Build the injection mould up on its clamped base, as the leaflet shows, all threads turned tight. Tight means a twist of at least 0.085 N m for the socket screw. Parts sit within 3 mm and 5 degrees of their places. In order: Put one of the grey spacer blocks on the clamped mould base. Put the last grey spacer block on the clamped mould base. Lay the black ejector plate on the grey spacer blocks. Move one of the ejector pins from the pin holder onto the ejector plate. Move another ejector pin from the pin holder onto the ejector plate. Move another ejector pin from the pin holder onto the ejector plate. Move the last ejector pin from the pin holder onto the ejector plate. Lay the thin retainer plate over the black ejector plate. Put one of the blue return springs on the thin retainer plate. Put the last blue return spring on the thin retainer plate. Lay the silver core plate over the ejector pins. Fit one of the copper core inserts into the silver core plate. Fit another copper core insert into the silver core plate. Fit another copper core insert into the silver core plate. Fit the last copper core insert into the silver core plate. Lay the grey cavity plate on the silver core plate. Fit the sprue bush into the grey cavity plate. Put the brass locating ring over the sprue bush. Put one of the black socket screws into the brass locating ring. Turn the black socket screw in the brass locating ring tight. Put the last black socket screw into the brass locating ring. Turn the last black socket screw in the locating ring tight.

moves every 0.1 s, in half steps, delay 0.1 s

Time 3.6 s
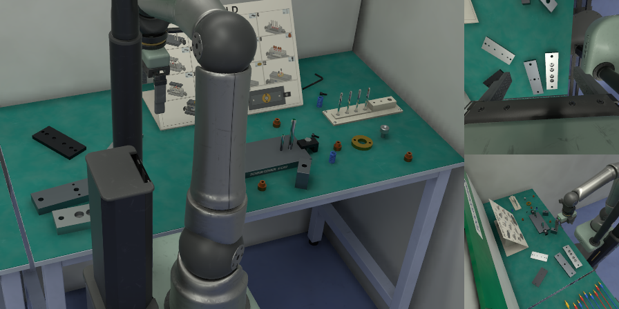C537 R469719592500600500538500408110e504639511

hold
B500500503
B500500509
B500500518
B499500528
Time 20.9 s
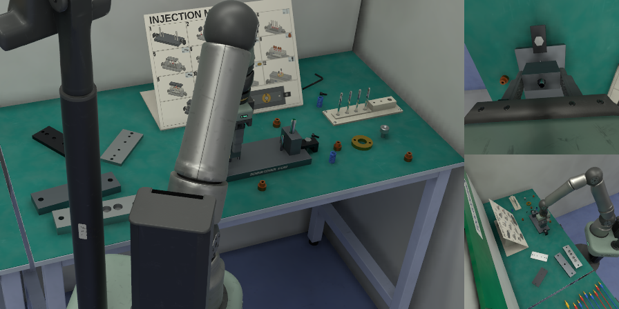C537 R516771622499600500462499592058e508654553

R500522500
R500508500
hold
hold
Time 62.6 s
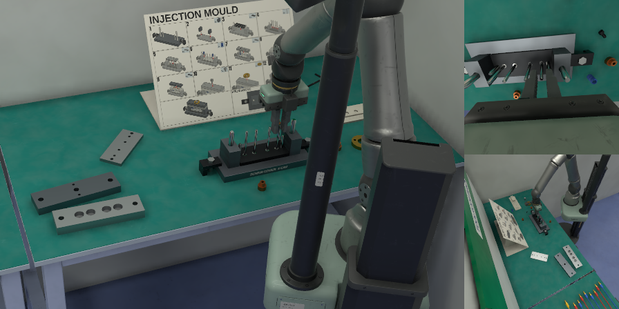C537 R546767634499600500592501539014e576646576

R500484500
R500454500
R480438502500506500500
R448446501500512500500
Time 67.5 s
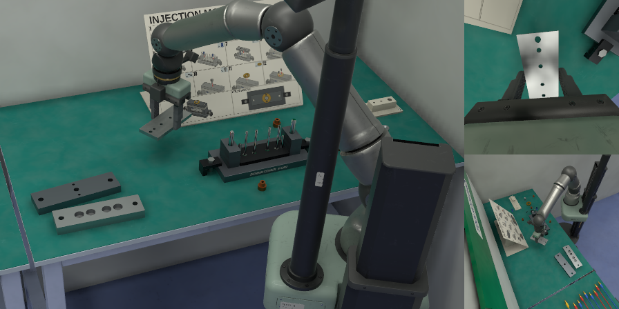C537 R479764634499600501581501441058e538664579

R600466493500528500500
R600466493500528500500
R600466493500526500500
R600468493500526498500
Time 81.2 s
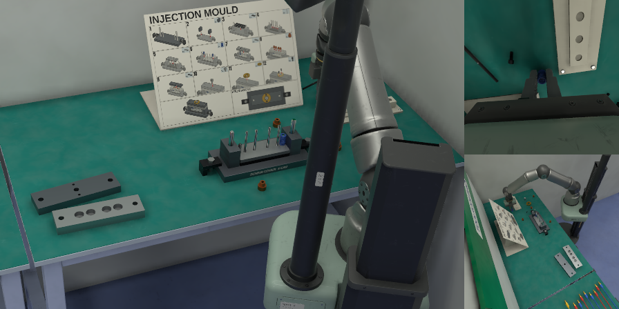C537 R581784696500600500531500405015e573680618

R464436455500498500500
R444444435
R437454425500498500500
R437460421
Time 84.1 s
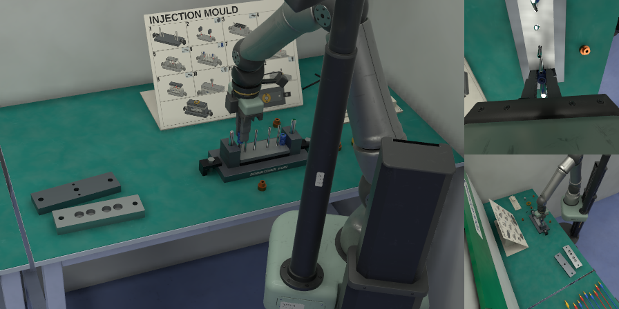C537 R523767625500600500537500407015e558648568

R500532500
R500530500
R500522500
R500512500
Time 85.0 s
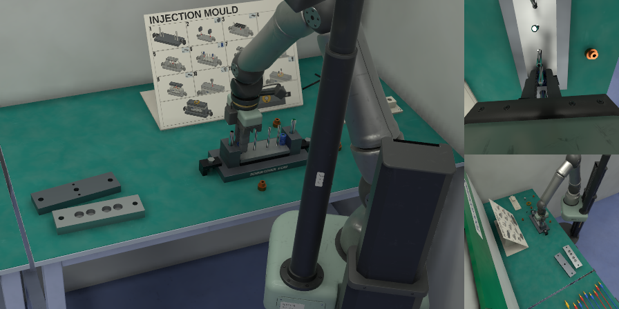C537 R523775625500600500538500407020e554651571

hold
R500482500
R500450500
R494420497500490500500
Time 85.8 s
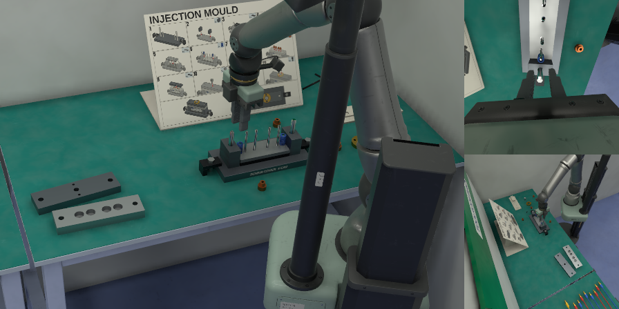C537 R519755622500600501556501417036e564645563

R438504459500434500514
R438514459500434500500
R438520459500434500500
R440522459500436500500
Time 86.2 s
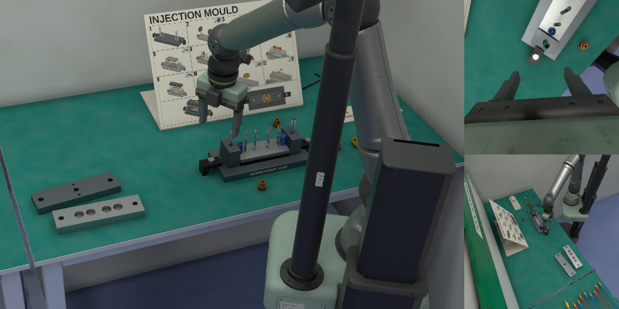C537 R506754613500600501589500454078e561645562

R440522459500436500500
R438524459500434500500
R438522457500434500500
R440522457500434500500
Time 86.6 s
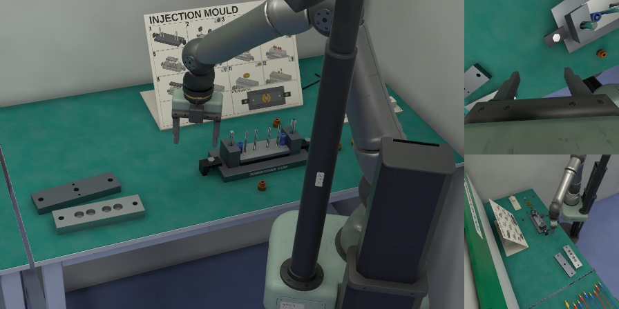C537 R493759604500600501600500503078e555648564

R440522459498436500500e462520503
R438522459500436500500e460522503
R438522459500434500500
R440522459500434500500
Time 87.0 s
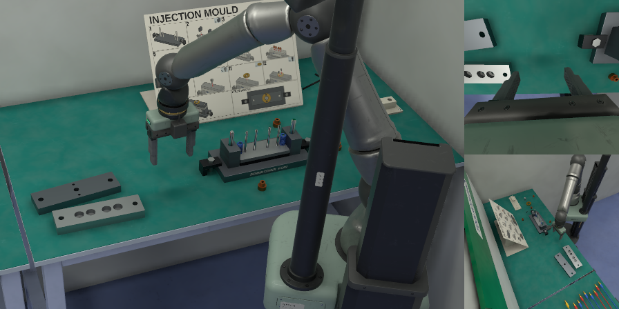C537 R480764595500600500586500550078e547653565

R440524461500436500500
R438522457500434500500
R438522459500434500500
R440522459500434502500
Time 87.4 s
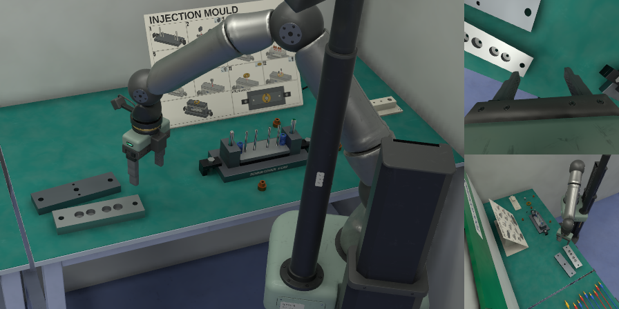C537 R466769586500600500551500586078e538659567

R440522459500436502500
R438522459500436500500
R438524457500434500500
R444522461500438500500
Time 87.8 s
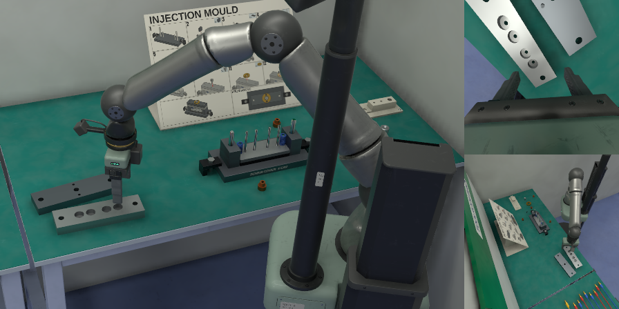C537 R453774577500600500504500600078e529667569

R453516468500448500500
R468512479500466500500
R485506489500486502500
hold
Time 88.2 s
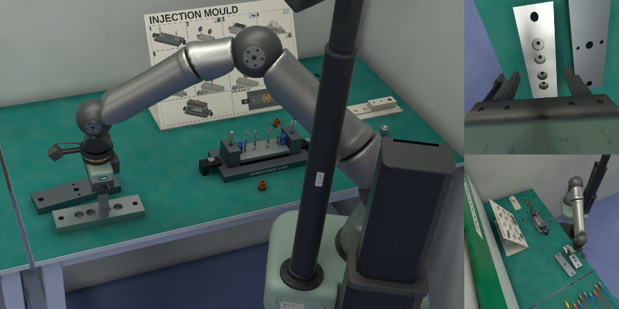C537 R443778570501600500465500594078e522675569

R500500502500500500500
R500500502
hold
R502510500
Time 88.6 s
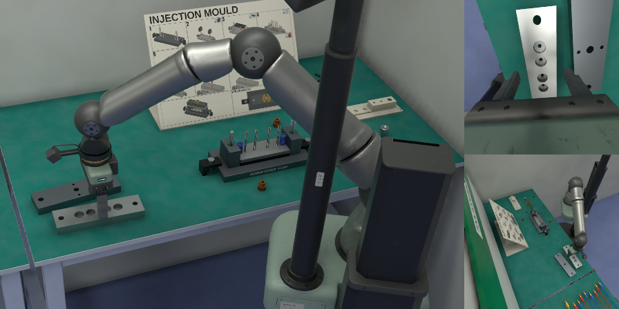C537 R442778570500600500464500593078e521676569

R502528502498500500500
R500540502
R500542502
R502532500
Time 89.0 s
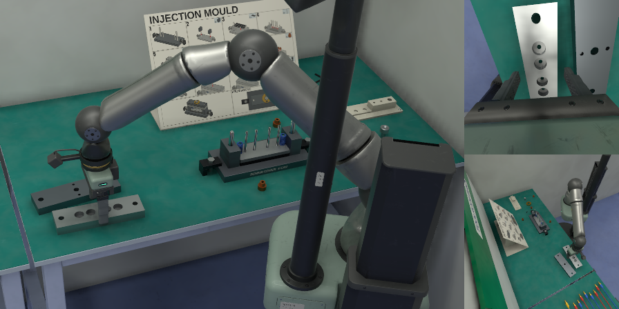C537 R442783570500600499464501593078e520678570

R500516500
hold
R500500500
hold
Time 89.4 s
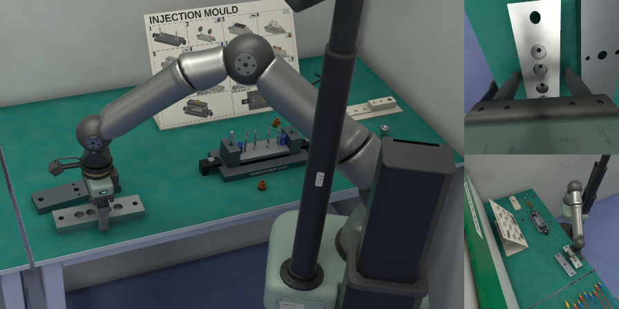C537 R442787570500600499464500593078e519680571

R500500500500502500460
R500500500500502500460
R500500500500500500460
R500500500500500500490
R500482500500500500490
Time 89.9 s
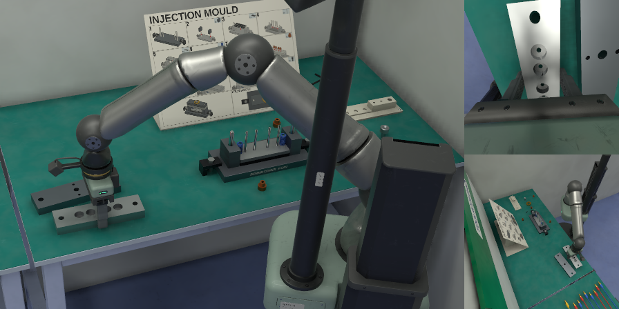C537 R442787570500600499465500594058e519680571

R500448500500500500490
R511408509
R528370522
R555382537
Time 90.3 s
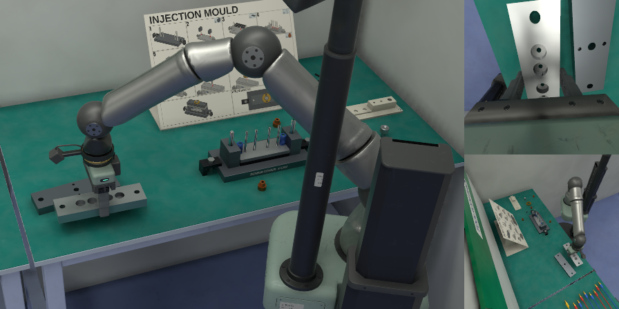C537 R445776571501600499464501593058e522675570

R581412553500498502500
R602446565
R608462569
R608468569
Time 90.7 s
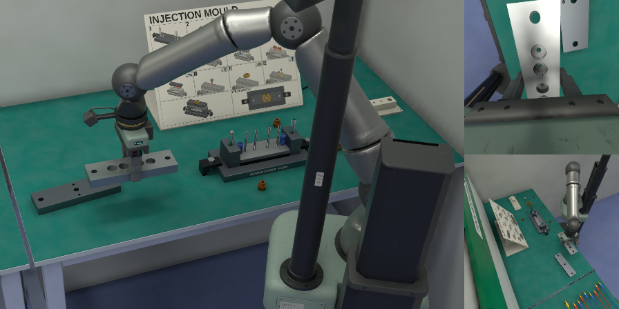C537 R463762583500600499463501593058e539660573

R606470569
R609470571
R608470569
R608470569502498500500
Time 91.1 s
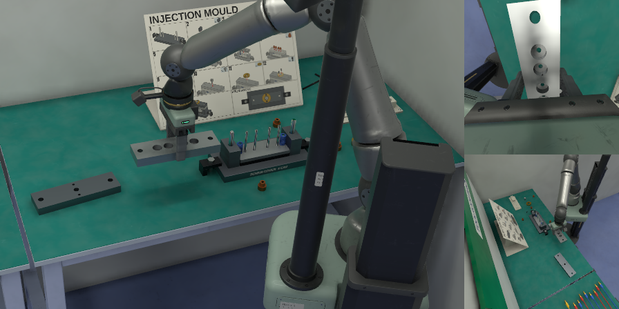C537 R487758599500600499463501593058e557651574

R608472569
R609472571
R608472569500500498500
R608474569
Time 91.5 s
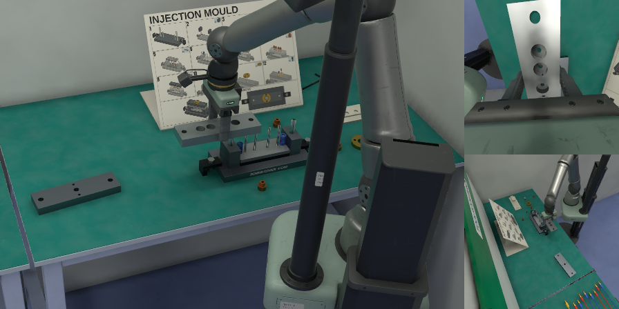C537 R510754614499600500462500593058e571645572

R608480569
R596496562500500500500
R570518546
R540524527
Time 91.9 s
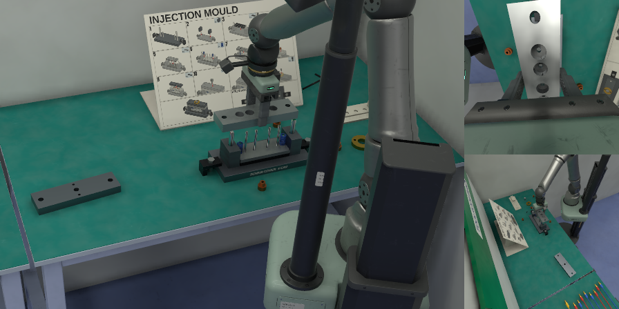C537 R532754628500600499461501592058e580643571

R515508509
hold
hold
hold
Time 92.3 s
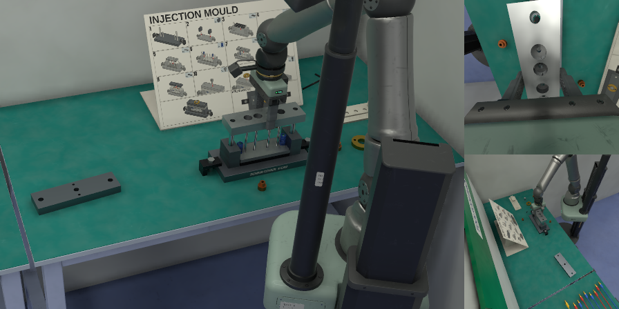C537 R536757630500600499462501592058e581644573

R500498500
R500504500
R500510500
R500512500502502500500
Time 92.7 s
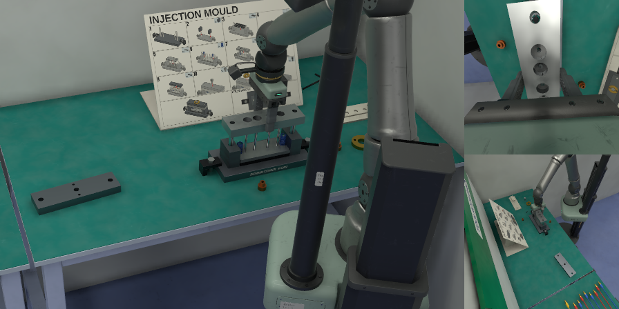C537 R535759630500600499462501592058e580645574

R502526500e487510515
R500538500e484516525
R498532500500500500500e488514523
R498514500e491508513
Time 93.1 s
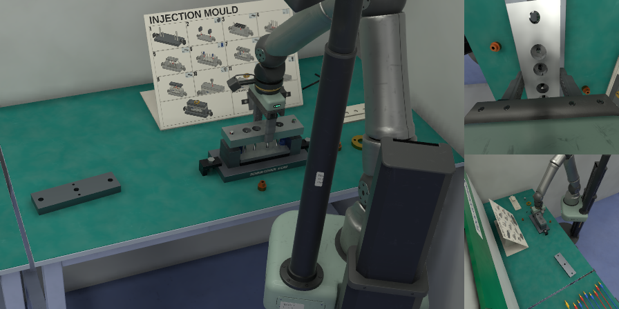C537 R536768630500600500462500593058e578647579

R500500500e494504503
Re498500500
hold
hold
R500502500500500500512
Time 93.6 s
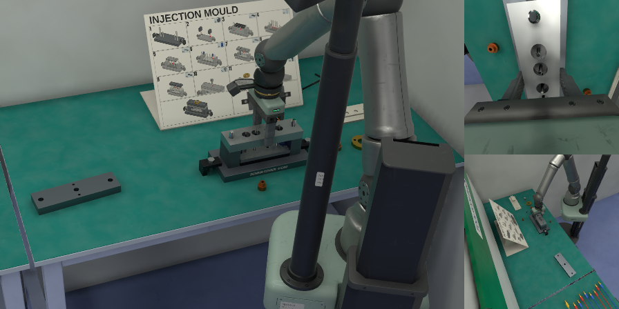C537 R536770630500600500462500592058e577648580

hold
hold
hold
R502484498
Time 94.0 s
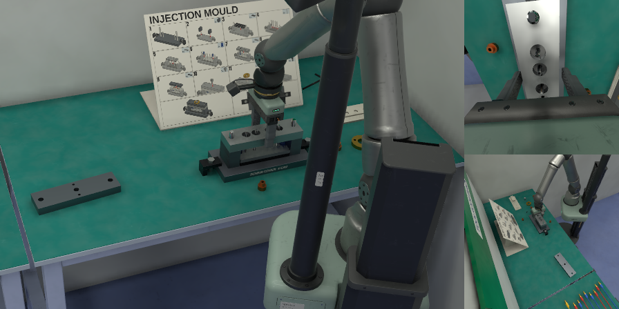C537 R535770630500600500462500592070e577648581

R500454498
R499432490500506500500
R500428476500516500500
R500444460500524500460
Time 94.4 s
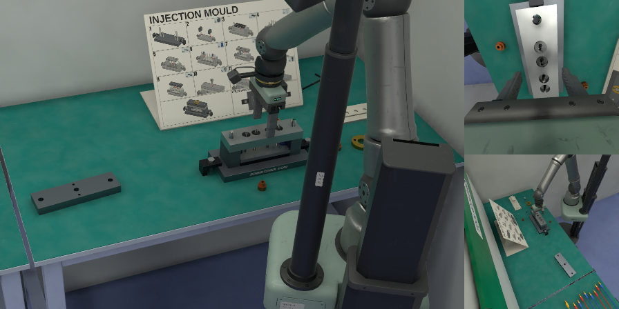C537 R536759629500600500465500594070e579645575

R501470444500532500500
R501490438500538500500
R500498436500538500500
R500510436498538500500
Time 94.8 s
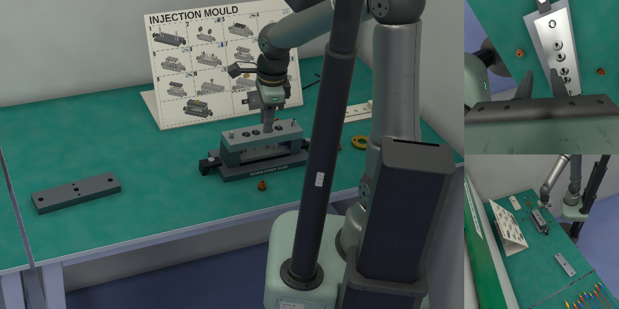C537 R536753616500600501490499599030e582641562

R500526436498538500500
R499552446500536500500
R501580462500532500500
R500594480498526502500
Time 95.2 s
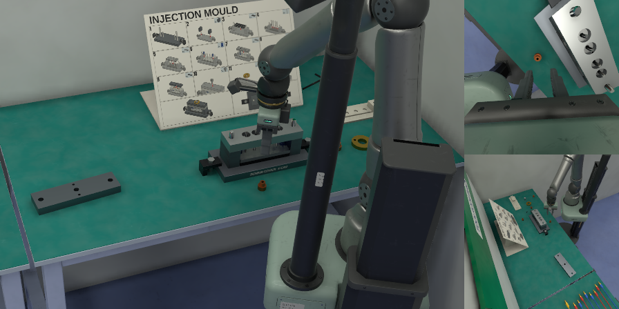C537 R536762604500600501518499598030e582640557

R501588492500520502500
R500558498500512500500
R500524500
R500504502
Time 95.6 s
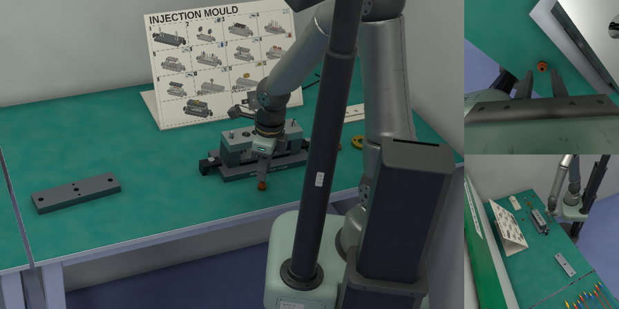C537 R536778602500600500530500595030e575644569

hold
hold
R500512500
R500526500500502500500
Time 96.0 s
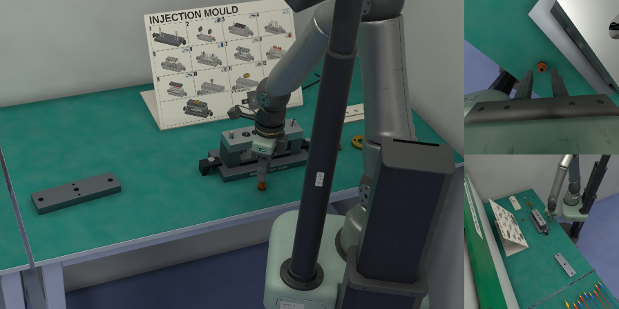C537 R536778602500600500530500595030e575644570

R500532500
R500528500
R500516500
hold
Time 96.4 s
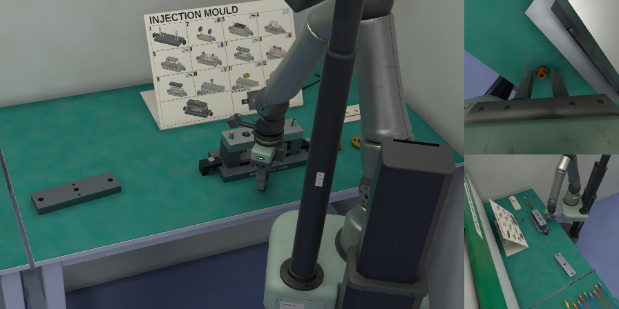C537 R536784602500600500531500595030e571646575

hold
hold
R500500500500500500470
hold
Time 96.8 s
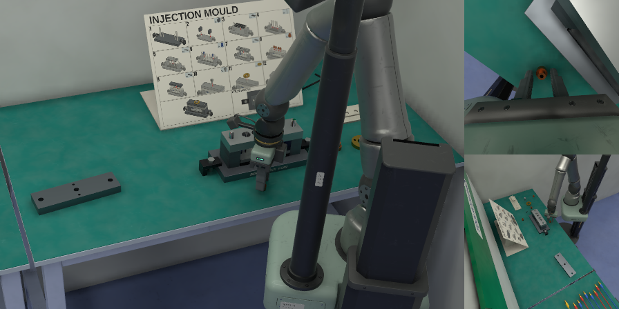C537 R536784602500600500531500595025e571647575

hold
hold
R500496500
R500472500
R500442500
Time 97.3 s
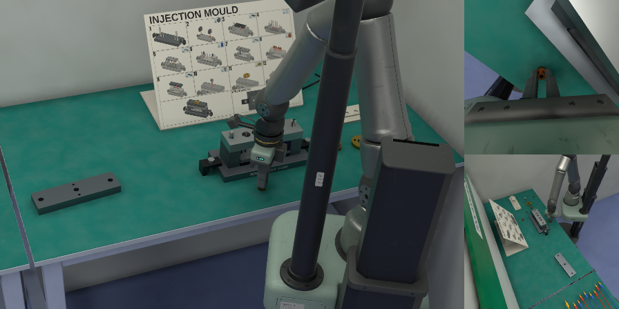C537 R536784602500600500531500595012e571646575

R498418504
R495406512500502500500
R485410533500506500500
R475422556500506500500
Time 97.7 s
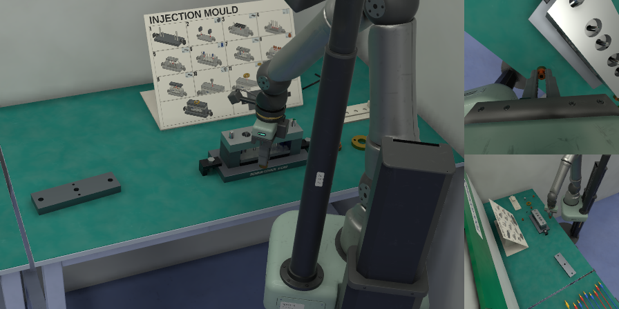C537 R535765604500600500532500595012e579641562

R466446575500506500500
R463468584500508500500
R466494575500508500500
R475510556500506500500
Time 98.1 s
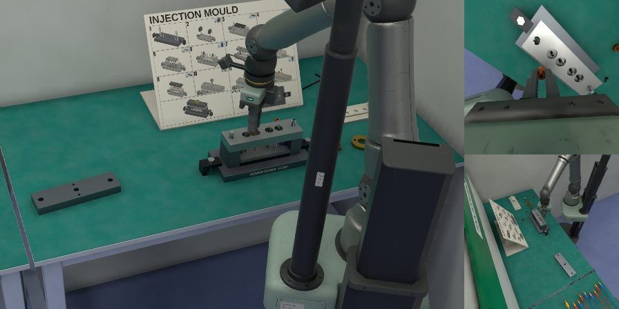C537 R528755620500600500537500593012e579642566

R487510529
hold
hold
hold
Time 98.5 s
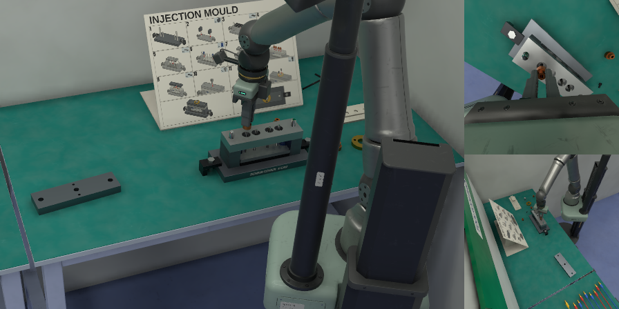C537 R525756626500600500539500592012e576645573

R500508500
R500514500
R500518500
R500522500
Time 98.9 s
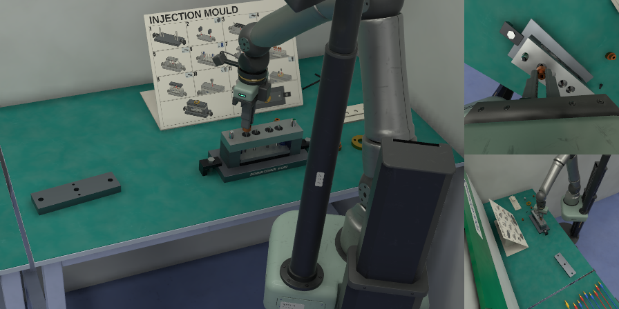C537 R525758626500600500539500592012e575645573

R500522500
R500520500
R500512498
R500506500
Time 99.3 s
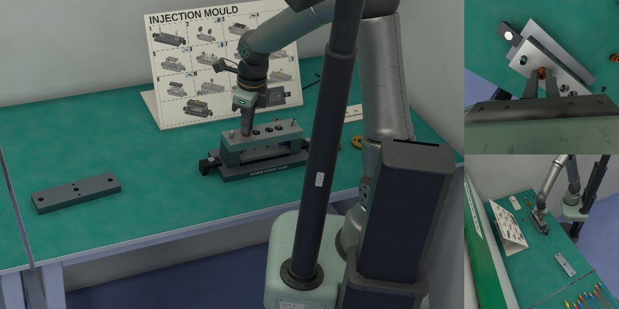C537 R525763626500600500539500592012e574646576

hold
hold
R500498500500500500509
hold
hold
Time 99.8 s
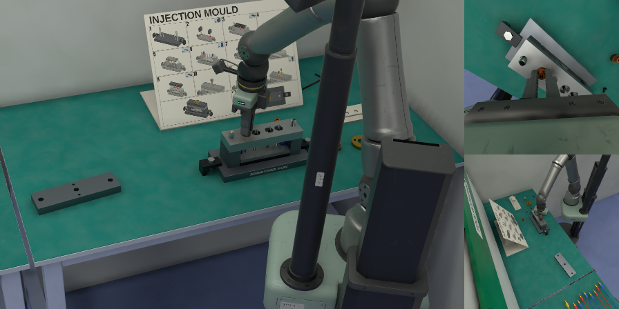C537 R525763626500600500539500592012e574646576

R500500500500492500509
R500500500500452500500
R500500500500410500500
R500500500500392500500
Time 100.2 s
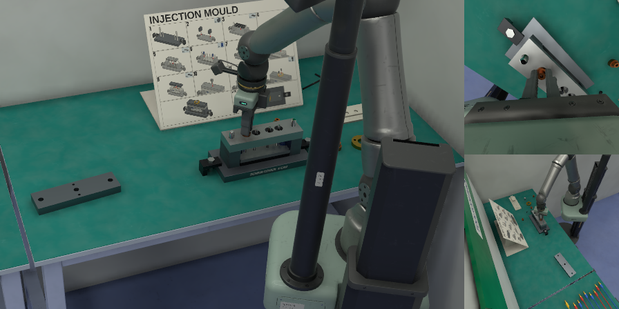C537 R525763626500600500524500597013e575646577

R500500500500396500500
R500500500500436500500
R500500500500478500500
R500500498500496500500
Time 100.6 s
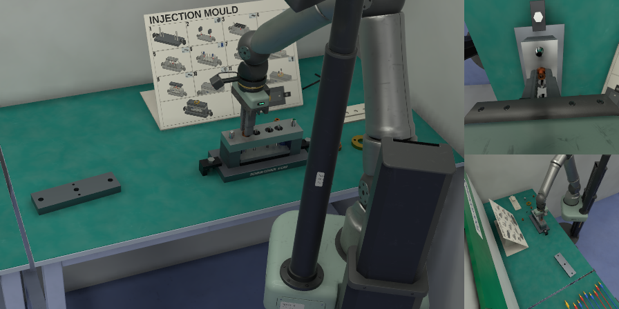C537 R525763626500600500458500591013e578647579

hold
R500500498500500500490
hold
hold
